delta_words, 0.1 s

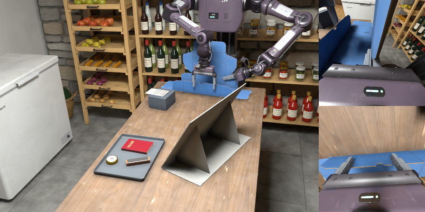R 214 786 1815, -1 100 -1, -91 0 42, 110. L 354 790 1923, -86 35 39, 41 0 91, 3. Base. Camera 1694, -3 45 89, 100 6 0

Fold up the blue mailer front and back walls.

R right 10 down 6 away 20 tipaway 0 L down 1 near 2 tipaway 0 close 3 B500500500
